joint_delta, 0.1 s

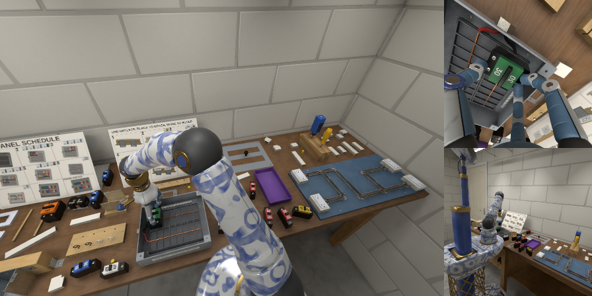R joints -25 39 19 93 -15 51 48, 444 318 960, -2 0 -100, 100 4 -2, 44, tips 0 -65 147, 10 7 147, -10 6 147. Torso joints 593. Base. Camera 21 130 1624, 72 -18 -67, -25 -97 0

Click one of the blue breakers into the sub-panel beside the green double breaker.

R500500500500500500500496t500505500i499499500m501499500 B500500500
